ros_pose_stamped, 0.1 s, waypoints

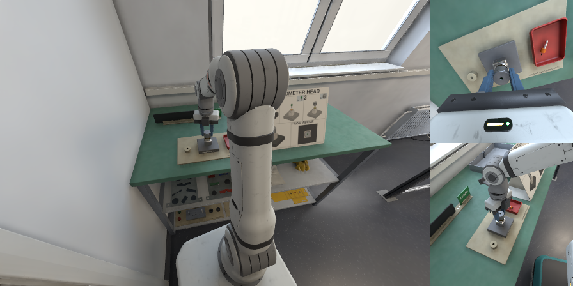R 540 -41 100, -1 0 -100, -41 -91 1, 33. Camera 1 121 560, 68 -26 -68, -35 -94 0
pose: {position: {x: 0.5405, y: -0.0414, z: 0.1004}, orientation: {x: 0.978, y: -0.209, z: -0.004, w: 0.003}}
gripper: {position: 0.0334}

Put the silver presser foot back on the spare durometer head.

pose: {position: {x: 0.5404, y: -0.0414, z: 0.0986}, orientation: {x: 0.977, y: -0.214, z: -0.003, w: 0.002}}
gripper: {position: 0.0000}
